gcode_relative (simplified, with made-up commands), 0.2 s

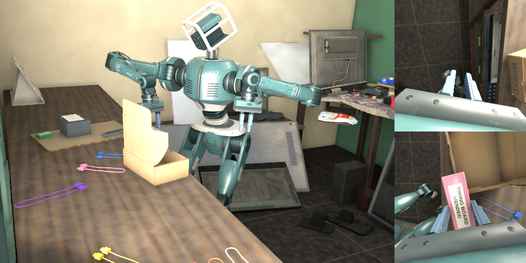R 445 -70 930, 7 18 -98, 92 -39 0, 49. L 349 327 977, 13 0 -99, 57 -82 8, 22. Base. Camera 1936 939 1516, -84 -44 -31, -48 88 3

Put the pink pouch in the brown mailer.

T1 G91 G1 X27.0 Y45.8 Z-0.9 A0.0 B0.0 C0.0 S46.3
